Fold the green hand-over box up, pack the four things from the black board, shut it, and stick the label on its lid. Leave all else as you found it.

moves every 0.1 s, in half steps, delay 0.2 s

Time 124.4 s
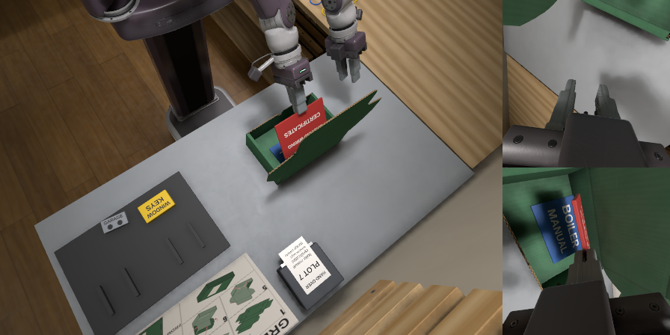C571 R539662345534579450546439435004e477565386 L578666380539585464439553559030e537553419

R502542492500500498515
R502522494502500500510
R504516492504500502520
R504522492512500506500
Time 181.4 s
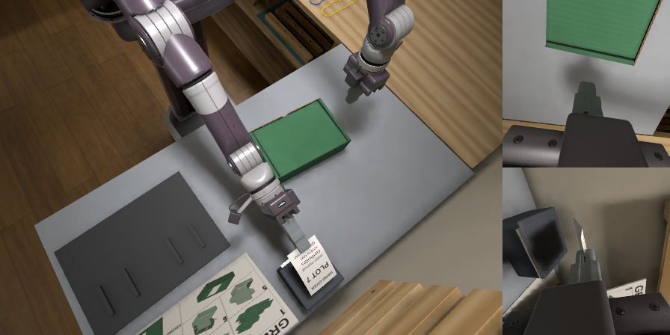C571 R532652260555531423518405475000e463596349 L573660357504600495452507587000e538559403

hold
hold
R498496504
R496496504
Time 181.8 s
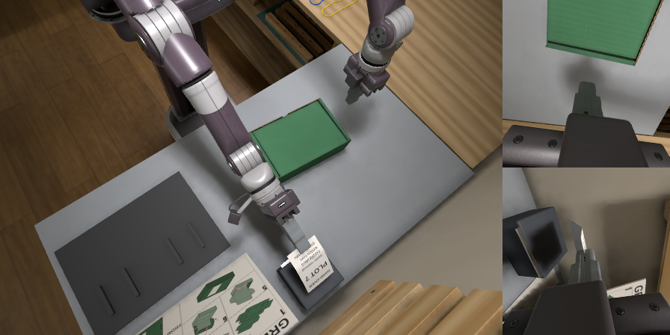C571 R532652259555531423518405475000e463596349 L573660357504600495452507587000e538559403

hold
R498498502
hold
hold
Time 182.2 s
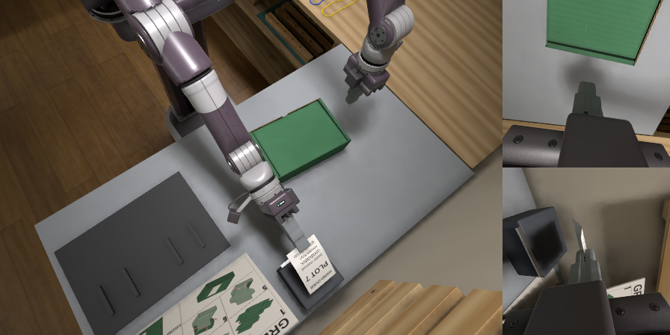C571 R532652260555531422518405475000e463596349 L573660357504600495452507587000e538559403

R502500550500502500500
R501502598500504500500
R501500616500506500500
R503502616
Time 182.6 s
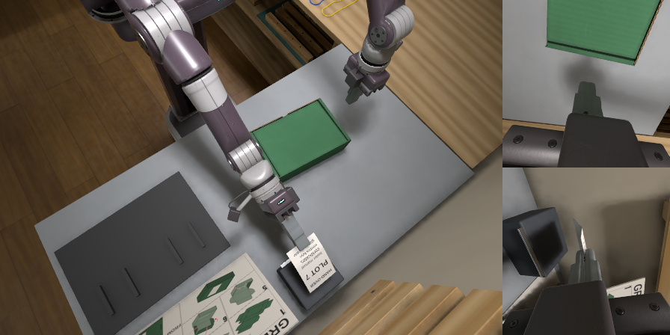C571 R532653266555531422518405474000e464591355 L573660357504600495452506587000e538559403

R505506614500504500500
R505506612500506500500
R503506612500506500500
R503504614498504500500
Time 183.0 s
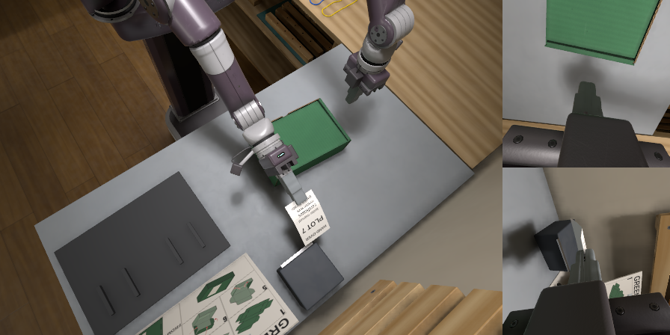C571 R533654291552531420516405474000e467583367 L573660357504600495452507587000e538559403

R503504614498504500500
R503504614500506500500e516492566
R503504614500506500500e512498568
R503506614500504500500
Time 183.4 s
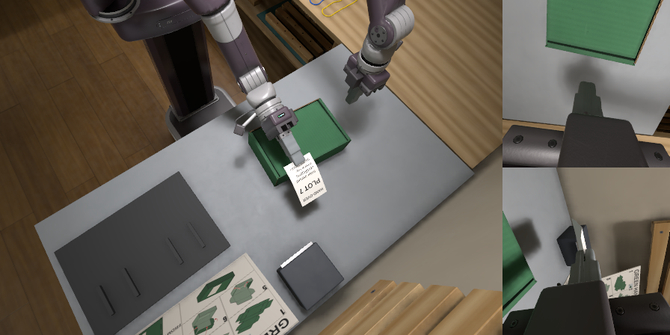C571 R533655315549531418516405474000e470580381 L573660357504600495452507587000e538559403

R503506614500504500500
R501504606500506500500
R500502566
R500500524
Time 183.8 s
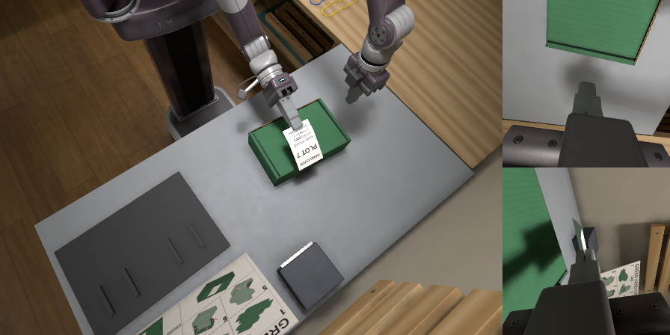C571 R534656340546531417515405473000e473579396 L573660357504600495452507587000e538559403

hold
hold
hold
hold
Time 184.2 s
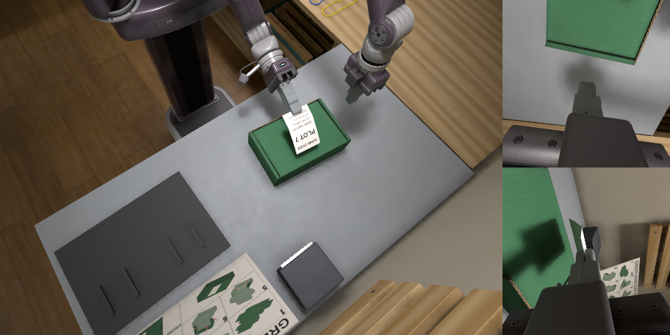C571 R534657345545531416514405472000e474579397 L573660357504600495452507587000e538559403

R496522506 L482506472496500498500
R494546510 L466518442492502496500
R494548508 L456522430492502496500
R494538508 L454520432492502498500
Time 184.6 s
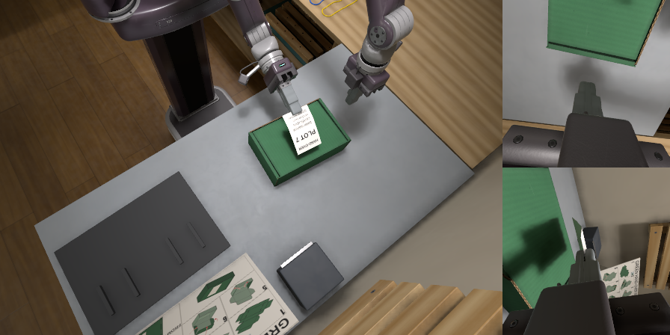C571 R534660346545531416515405473000e475584398 L571661353505600493452509587000e536562400

R492530510 L446518442494500498500
R490528512 L436518452496500498500
R492528512 L430518460
R494528510 L428518464
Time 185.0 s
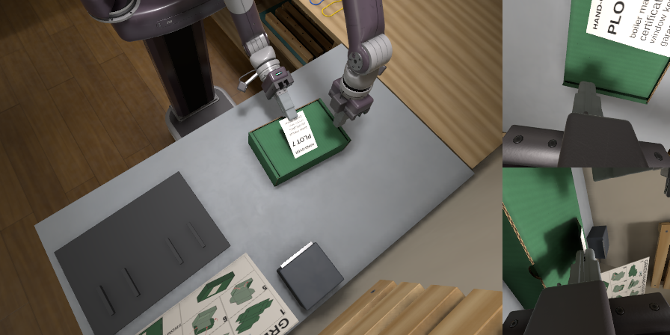C571 R533669347545531416514405473000e477590399 L561666339507599489453513587000e530567393

R496518506 L428518464
L432518466
L456524480
L484530492
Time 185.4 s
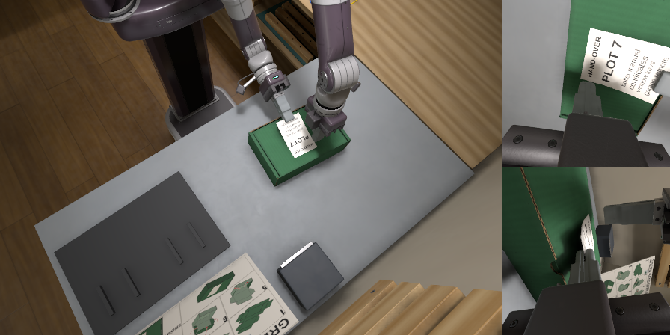C571 R533674349545531416514405473000e478593400 L546671331507599488453514587000e522571388

R498498502 L498538502
L500538502
L498522502
L498510502
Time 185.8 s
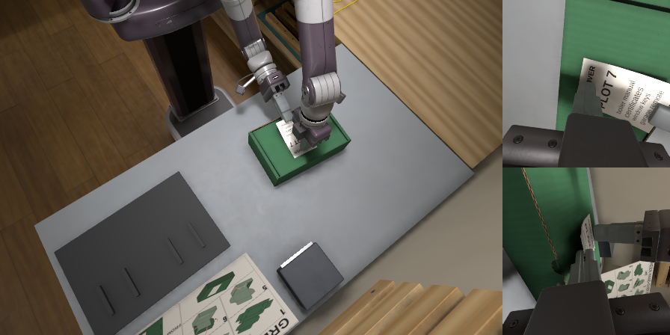C571 R532674349545531416514405472000e478593400 L543678329507599488453514587000e521576386

L498490502
L496472506
L482474532506500504500
L468494558512500506500
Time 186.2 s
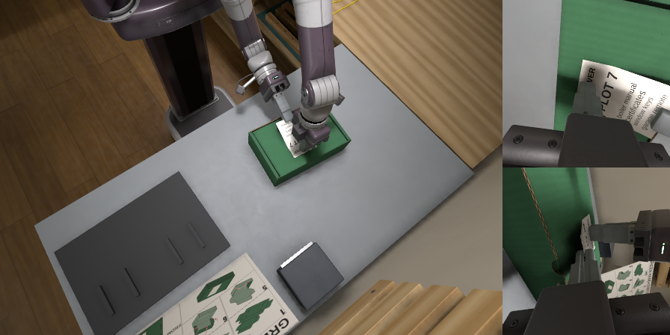C571 R532674349545531416514405472000e478593400 L543678329507599488453514587000e521576386

L474518546
R498498500500500500514 L488532518504500502500
R500496498500500500513 L498524504
R498492500 L500514500
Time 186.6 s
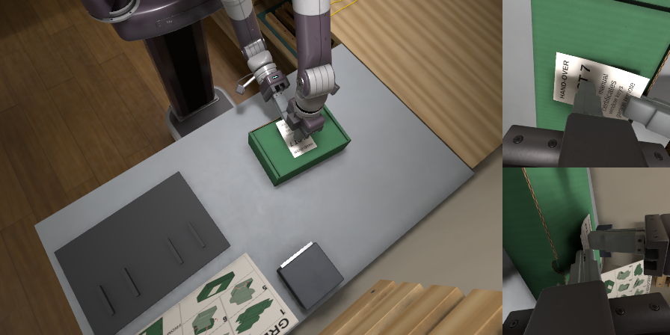C571 R532673349545531416514405473000e478593400 L538677337504600493453508588000e520571388

hold
R498496502
R486492516
R466488526
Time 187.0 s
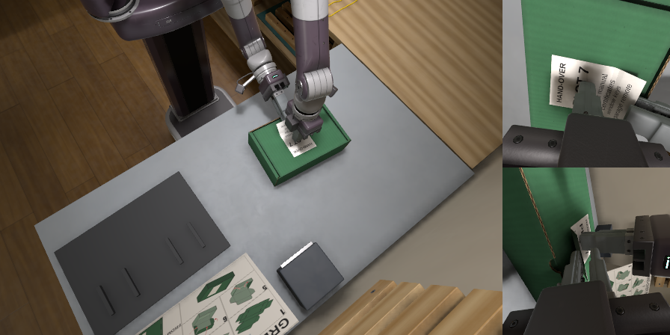C571 R532673349545531416514405473014e477593400 L538679337504600494453507588000e520573387

R434486502502500500500
R404488469504500502515 L500506502
R392482451506500504500e470450458 L500486502e502506500
R392472447508502504538 L496468508
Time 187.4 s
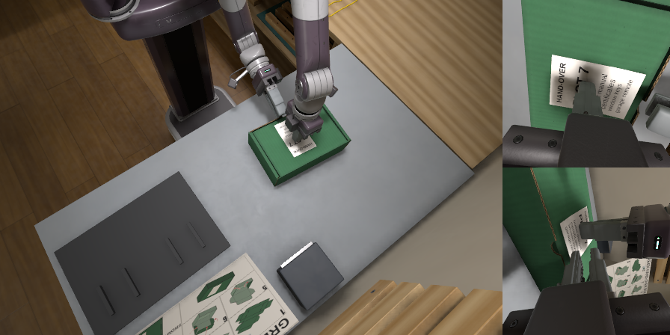C571 R522670351545532417515405472016e472586399 L538679337503600493453507588000e520573387

R398458447510502506500 L482472534506500502500
R400446449512502506536 L468494560512500506500
R402440447512502506500 L474520546
R410446449512502506500 L490532518504500502500
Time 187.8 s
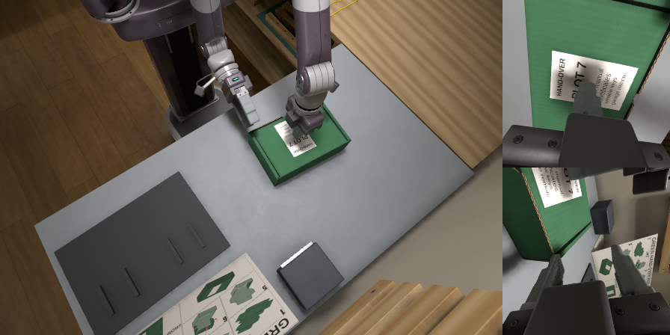C571 R500664339544540420519408465081e461571388 L536675342502600497453503588000e519568390

R444466468 L500526504
R480486488502502502500 L502502500
L506470502
L512434508498500500537
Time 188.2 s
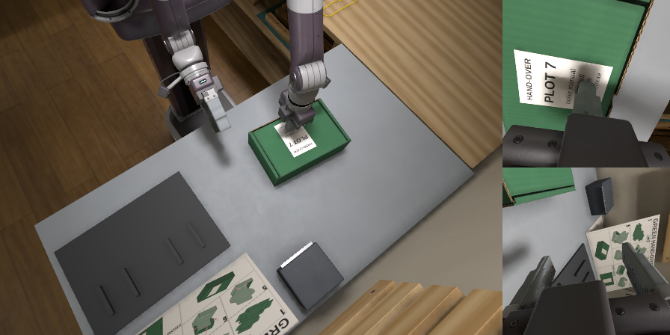C571 R485655331543547423522412459094e451560383 L533679346500600500453500588000e519570390

L534426526496500498500
L556442548494500496540
R498498504 L574456562492500496540
L582464567492500496540
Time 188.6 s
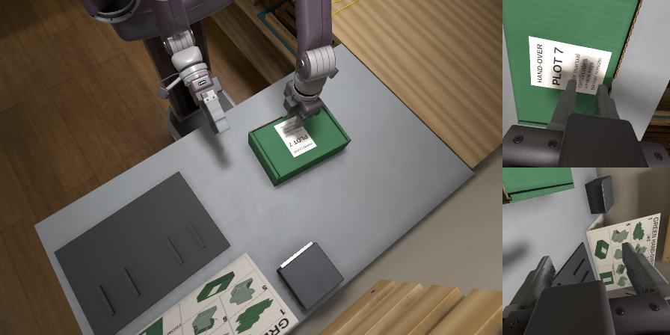C571 R485655330542547422522412458094e451560383 L539668349501600498453502588051e521559397

L586466567494500496516
L586464569494500496500
L586464571492500494500
L580468565492500494500
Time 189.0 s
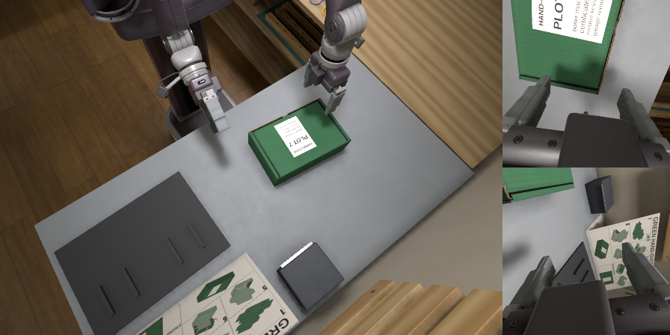C571 R485655331542547422522412459094e451560383 L556660363504600492453509588094e530551409

L548478540
L518490514
hold
hold
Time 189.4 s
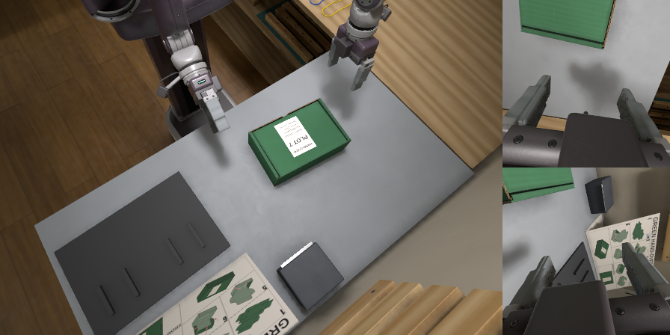C571 R485654331542547422522412459094e451560383 L569655374506599487453514587094e534547416

L498498502
hold
R500498502 L498498504
R500500500 L498498504
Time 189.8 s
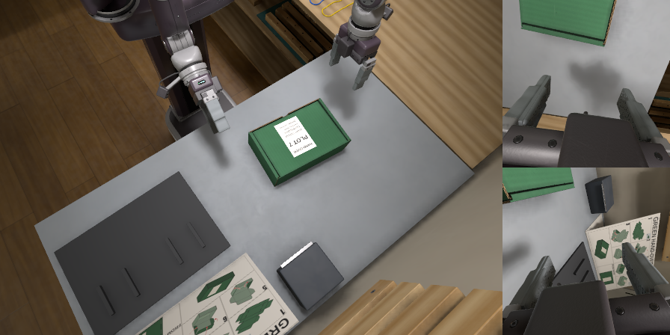C571 R485655331542547422522412459094e451560383 L570655374506599488453514587094e534547416

hold
hold
hold
hold
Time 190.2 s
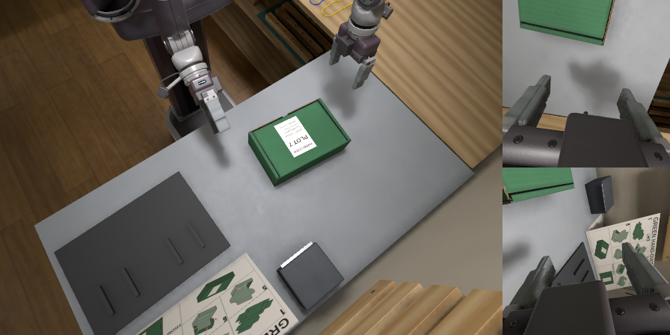C571 R486655330542547422522412459094e451560383 L570655374506599488453514587094e534547416

hold
hold
hold
hold
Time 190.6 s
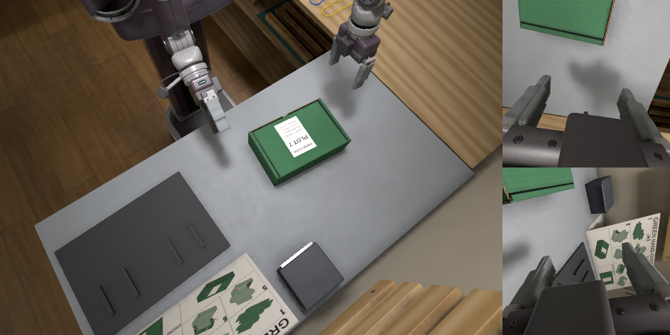C571 R486655331542547422522412459094e451560383 L570655374506599488453514587094e534547416

hold
hold
hold
hold
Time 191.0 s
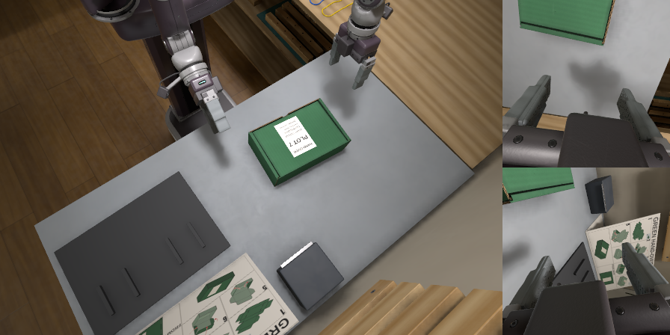C571 R486655330542547422522412459094e451560383 L570655374506599488453514587094e534547416

done
